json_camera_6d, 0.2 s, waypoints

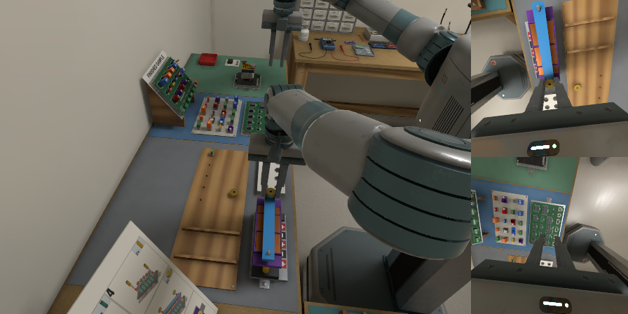R 147 -339 1038, -3 75 66, 99 10 -6, 28. L 90 88 741, -3 75 66, -99 -9 6, 24. Base. Camera 669, 3 -75 -67
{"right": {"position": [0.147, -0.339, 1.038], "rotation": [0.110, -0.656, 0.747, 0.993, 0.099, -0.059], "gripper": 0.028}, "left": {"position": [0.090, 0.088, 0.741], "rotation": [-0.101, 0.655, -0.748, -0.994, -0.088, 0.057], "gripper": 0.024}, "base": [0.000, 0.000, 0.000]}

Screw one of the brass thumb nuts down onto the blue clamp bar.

{"right": {"position": [0.146, -0.339, 1.038], "rotation": [0.110, -0.655, 0.747, 0.993, 0.098, -0.060], "gripper": 0.028}, "left": {"position": [0.090, 0.090, 0.743], "rotation": [-0.280, 0.628, -0.726, -0.959, -0.206, 0.192], "gripper": 0.014}, "base": [0.000, 0.000, 0.000]}
